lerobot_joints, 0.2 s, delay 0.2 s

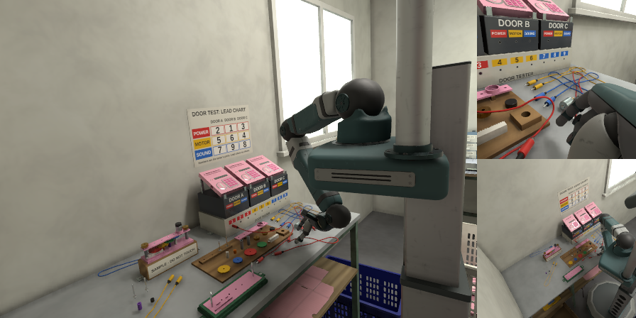R joints 35 98 130 -104 48, 313 -137 39, 63 10 -77, 30 -94 12, 47, tips 16 5 123, 15 89 124, 6 43 74. Torso joints 824. Camera -76 733 527, 58 -79 -18, -81 -57 -10
{"j1.pos": 35.4, "j2.pos": 97.7, "j3.pos": 129.7, "j4.pos": -104.5, "j5.pos": 48.0, "grip.pos": 49, "thumb_x.pos": 16.3, "thumb_y.pos": 4.7, "thumb_z.pos": 122.5, "index_x.pos": 15.0, "index_y.pos": 89.4, "index_z.pos": 123.7, "middle_x.pos": 6.3, "middle_y.pos": 43.4, "middle_z.pos": 74.0, "t1.pos": 823.5}

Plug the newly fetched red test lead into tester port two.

{"j1.pos": 35.4, "j2.pos": 104.1, "j3.pos": 122.6, "j4.pos": -110.5, "j5.pos": 48.2, "grip.pos": 49, "thumb_x.pos": 16.1, "thumb_y.pos": 4.8, "thumb_z.pos": 123.3, "index_x.pos": 15.1, "index_y.pos": 89.2, "index_z.pos": 123.9, "middle_x.pos": 6.3, "middle_y.pos": 43.4, "middle_z.pos": 74.7, "t1.pos": 823.6}
